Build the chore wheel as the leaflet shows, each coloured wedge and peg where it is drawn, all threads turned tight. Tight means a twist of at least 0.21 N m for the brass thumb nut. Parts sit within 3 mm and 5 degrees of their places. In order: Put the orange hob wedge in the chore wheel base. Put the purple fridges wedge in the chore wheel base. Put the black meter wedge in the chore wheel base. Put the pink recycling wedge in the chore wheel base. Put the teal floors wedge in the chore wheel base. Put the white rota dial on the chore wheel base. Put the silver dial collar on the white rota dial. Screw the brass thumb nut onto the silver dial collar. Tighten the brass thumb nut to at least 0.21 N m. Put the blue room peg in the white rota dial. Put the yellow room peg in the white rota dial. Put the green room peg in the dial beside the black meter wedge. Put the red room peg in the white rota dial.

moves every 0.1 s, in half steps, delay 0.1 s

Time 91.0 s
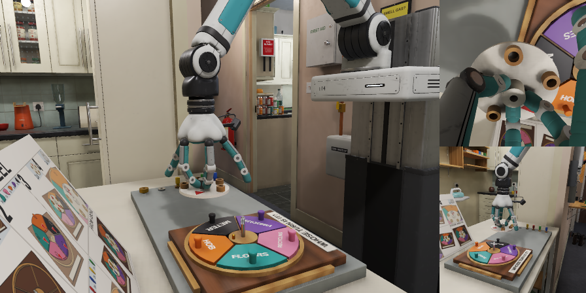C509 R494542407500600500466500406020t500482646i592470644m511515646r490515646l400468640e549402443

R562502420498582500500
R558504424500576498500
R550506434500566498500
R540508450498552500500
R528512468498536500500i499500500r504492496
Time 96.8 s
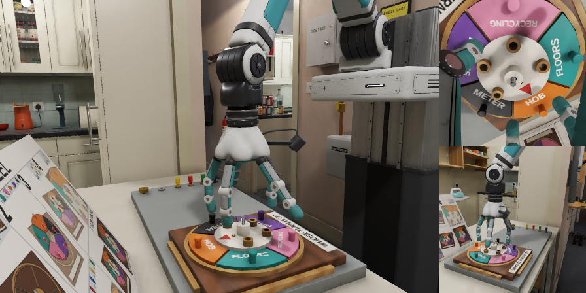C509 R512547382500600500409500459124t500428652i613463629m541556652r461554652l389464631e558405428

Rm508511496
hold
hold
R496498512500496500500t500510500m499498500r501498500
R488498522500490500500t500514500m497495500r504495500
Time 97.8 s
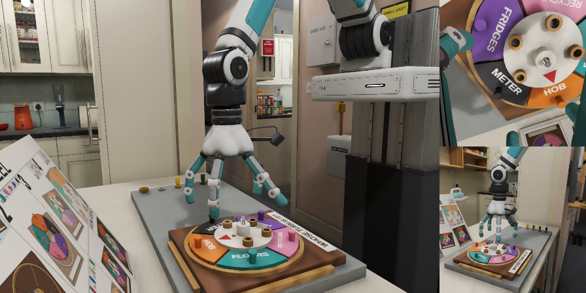C509 R504546395500600500418500442134t500427646i613463629m545561647r456561646l389464631e554403433

R452500586500464500500t500505500m493491500r507491500
R452498588500464500500t500506500m493491500r507491500
R452498588500464502500t500507500m493491500r507491500
R452498586500462502500t500507500m493491500r507490500
R452498586502462500500t500508500m493490500r507490500
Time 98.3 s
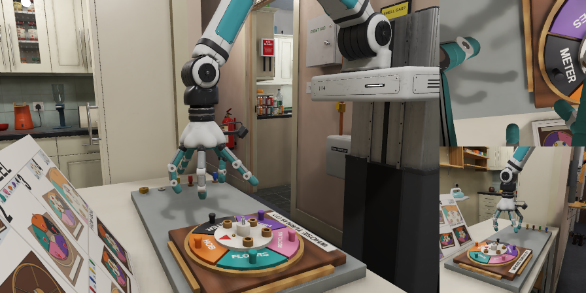C509 R490547418500600499443499418107t500435646i613463629m535548647r465548647l389464631e547403445

R452500588502464500500t500508500m493490500r507490500
R452500588500464502500t500508500m493490498r507491497
R452498586500464502500t500508500m493490494r507490493
R452498586500464500500t500509500m493491491r507491491
R454502586502462500500t500510500m494491489r506492489
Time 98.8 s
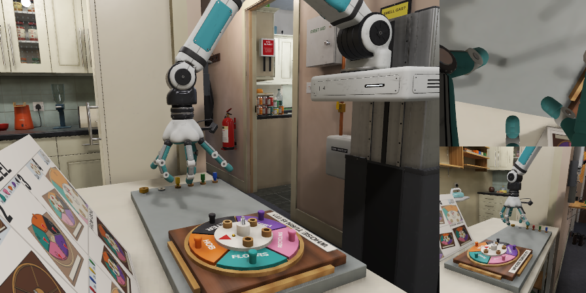C509 R477547442500600499475499403074t500447646i613463629m524533643r476533642l389464631e540405458

R452506586502462502500t500511496m494492491r506492492
R452506586500464502500t500512492m494492495r506492495
R454510586500464500500t500511489m498497498r503497498
R454514582500464500500t500510489m498497499r502497499
R456518580500466502500t500510494m499498500
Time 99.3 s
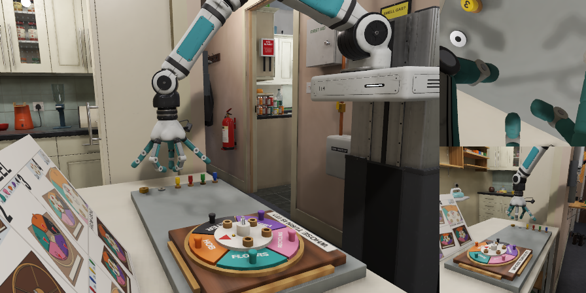C509 R463549465501600499511499401045t500465637i613463629m517523633r484523633l389464630e533411471

R462522572502470502500t500506500m498497499r501498499l499500499
R468526560502476502500t500505501i498501502m494493496r505493496l501500501
R476530542500482502500t500496501i500501500m499500500r500499501l499500498
R484532530500486500500t500499498r500501501
R492528518t500502498i501500499m502502502r498502502
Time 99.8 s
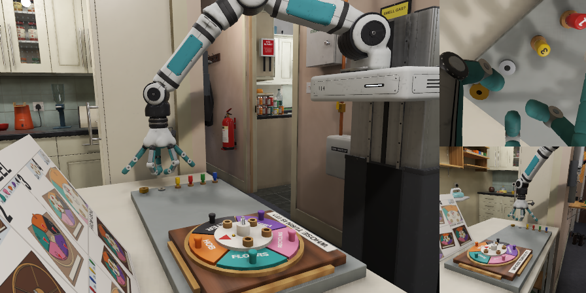C509 R453557481500600499535499406034t500471635i612464630m513519631r486519631l390464632e528423480

R498520506500498502500m502501501r499502501l496499496
R502510500l496499496
hold
hold
hold
hold
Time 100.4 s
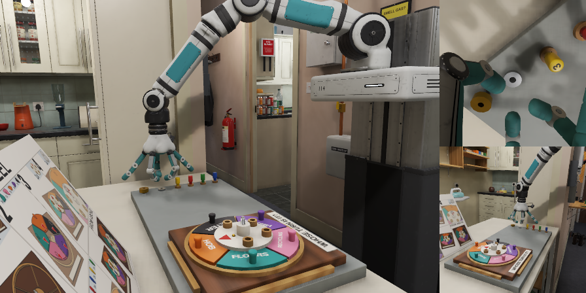C509 R452561483500600499537499407036t500474633i613464629m516521633r485521633l391465633e526427481

hold
hold
R502498498
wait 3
R504516504
R504534506
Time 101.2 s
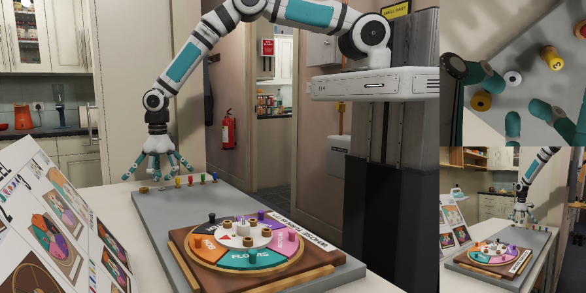C509 R452561483500600499537500407036t500474633i613464629m516521633r485521633l391465633e526427481

R502540504
R500534502
R504526502
R504516500
hold
